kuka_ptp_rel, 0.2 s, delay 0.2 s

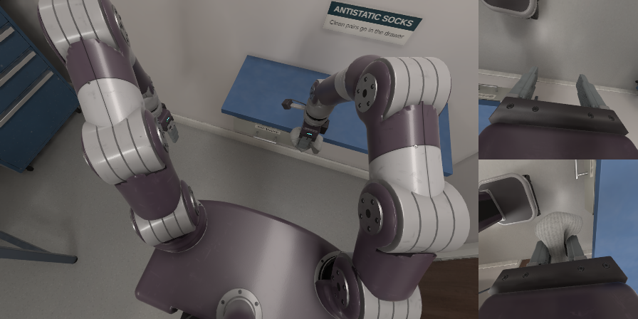R joints -20 34 23 88 0 36 110, 461 -45 903, 0 0 -100, 100 0 0, 31. L joints 40 22 26 108 0 23 -41, 325 410 904, 1 1 -100, 1 100 1, 77. Torso joints 712. Base. Camera 1 23 1567, 43 15 -89, 33 -94 0

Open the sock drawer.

R: PTP_REL {A1 -0.07, A2 0.03, A3 -0.02, A4 -0.04, A5 -0.05, A6 0.04, A7 0.11}
R: GRIP(29.4)
L: PTP_REL {A1 -4.74, A2 -1.40, A3 7.24, A4 3.58, A5 0.13, A6 -19.44, A7 -5.23}
L: GRIP(34.2)
